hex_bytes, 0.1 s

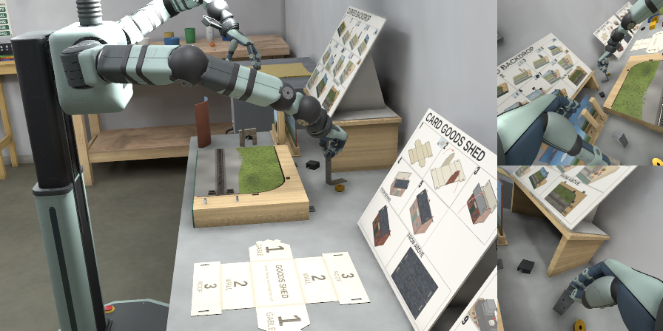R 184 501 1402, -8 93 35, 89 -9 45, 0, tips 13 35 104, 20 46 105, 6 45 105, -9 32 49. L -40 323 1748, -11 95 -29, -93 0 37, 81, tips 13 10 103, 18 -89 104, 3 -89 105, -11 -90 102. Base. Camera 590, -2 35 94, 100 5 0

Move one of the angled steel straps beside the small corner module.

8108057B7800800800FFF800800800800800800800800800800800800800800800800800800000800800800800800800800800800800800800800800800
